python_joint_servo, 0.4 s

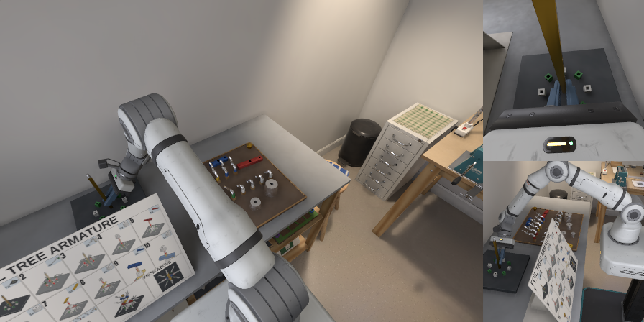R joints -6 59 84 65 55 47, 668 231 67, -1 75 -67, 100 1 0, 10. Torso joints 529. Base. Camera -11 104 781, 57 -39 -72, -57 -82 0
arm.servo_j([-0.106, 1.037, 1.468, 1.140, 0.959, 0.813])
arm.gripper.move(0.010)
torso.move(0.529)
base.move(0.000, 0.000, 0.000)

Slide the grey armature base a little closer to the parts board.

arm.servo_j([-0.095, 1.015, 1.513, 1.142, 0.953, 0.793])
arm.gripper.move(0.000)
